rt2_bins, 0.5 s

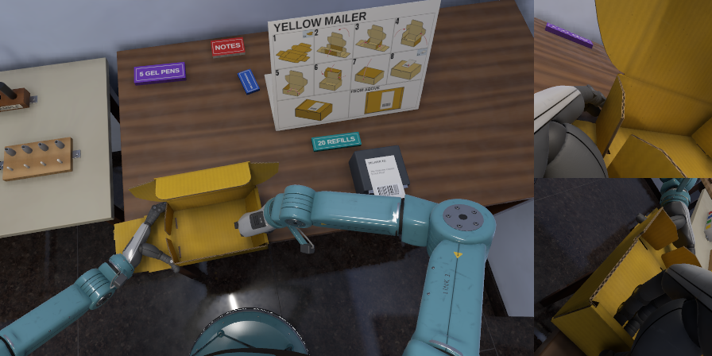R 407 -112 828, 18 -14 -97, 0 99 -14, 23, tips 15 28 123, 21 64 124, 4 67 124. L 424 90 799, -1 -93 -37, -100 1 1, 96, tips 15 36 106, 21 -129 108, 5 -130 108. Base. Camera 209 -88 1736, 33 -7 -94, -17 -99 1

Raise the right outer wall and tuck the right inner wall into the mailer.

0 128 128 128 122 129 128 244 128 137 126 127 122 127 128 124 127 128 128 128 128 128 128 1 128 129 128 128 127 127 128 128 128 128 128 128
